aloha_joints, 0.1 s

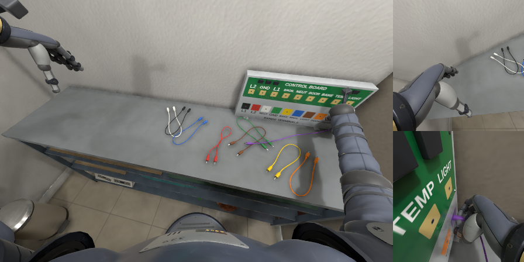R joints 34 47 -5 54 1 -62 108, 581 -739 78, 57 -20 -79, -33 -95 0, 1, tips 15 35 106, 18 57 109, 6 45 63, -10 43 55, -22 42 51. L joints 74 64 -32 107 72 -104 30, 504 367 389, 0 0 -100, -100 0 0, 96, tips 15 12 123, 21 -106 124, 4 -106 125, -13 -107 122, -28 -104 102. Torso joints 751. Base. Head -2 52. Camera 123 -2 596, 62 -2 -78, -3 -100 0
[1.296, 1.109, -0.554, 1.864, 1.258, -1.809, 0.521, 1.00, 0.015, 0.012, 0.123, 0.021, -0.106, 0.124, 0.004, -0.106, 0.125, -0.013, -0.107, 0.122, -0.028, -0.104, 0.102, 0.593, 0.827, -0.093, 0.935, 0.020, -1.074, 1.892, 0.01, 0.015, 0.035, 0.106, 0.018, 0.057, 0.109, 0.006, 0.045, 0.063, -0.010, 0.043, 0.055, -0.022, 0.042, 0.051, 0.751, 0.000, 0.000, 0.000, -0.033, 0.903]

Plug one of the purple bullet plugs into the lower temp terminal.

[1.295, 1.107, -0.556, 1.860, 1.255, -1.807, 0.519, 1.00, 0.015, 0.012, 0.123, 0.021, -0.106, 0.124, 0.004, -0.106, 0.125, -0.013, -0.107, 0.122, -0.028, -0.104, 0.102, 0.600, 0.824, -0.096, 0.933, 0.019, -1.069, 1.890, 0.00, 0.017, 0.040, 0.103, 0.020, 0.050, 0.105, 0.007, 0.045, 0.063, -0.010, 0.043, 0.055, -0.021, 0.042, 0.051, 0.751, 0.000, 0.000, 0.000, -0.033, 0.903]
